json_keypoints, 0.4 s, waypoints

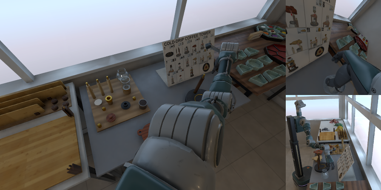R -29 -858 130, 0 0 -100, -22 -97 0, 63, tips 15 8 124, 23 86 125, 7 86 125, -10 41 66, -21 39 59. Base. Head -61 53. Camera 85 -72 686, 29 -53 -80, -88 -48 0
{"arm": {"points": [-28.3, -857.7, 250.0, -19.3, -817.5, 129.9, -37.9, -898.5, 130.1], "thumb": [14.9, 7.7, 124.1], "index": [23.4, 85.5, 125.1], "middle": [6.5, 86.1, 124.9], "ring": [-9.7, 40.8, 66.1], "little": [-21.5, 39.5, 59.4]}, "base": [0.0, 0.0, 0.000], "head": [-1.070, 0.921]}

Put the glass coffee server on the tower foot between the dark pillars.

{"arm": {"points": [-55.8, -844.3, 270.4, -46.8, -804.2, 150.3, -65.3, -884.9, 150.5], "thumb": [15.0, 7.9, 124.0], "index": [23.3, 85.7, 125.1], "middle": [6.5, 86.2, 125.0], "ring": [-9.7, 40.7, 64.6], "little": [-21.4, 39.6, 59.2]}, "base": [0.0, -0.1, 0.000], "head": [-1.069, 0.921]}
